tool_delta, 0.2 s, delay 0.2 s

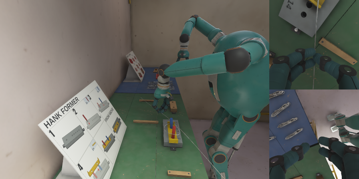R 380 304 1345, 0 100 0, 88 0 -47, 16, tips 0 -17 145, 12 16 147, -12 16 147. L 128 423 837, -7 99 16, -91 0 -41, 0, tips 0 6 144, 12 -6 144, -12 -4 144. Base. Camera 494, -1 33 94, 100 3 0

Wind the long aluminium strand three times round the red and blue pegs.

R500500500500500500501t500500500i500500500m500500500 L504517491497490481500t500497499i500503498m500501499 B500500500
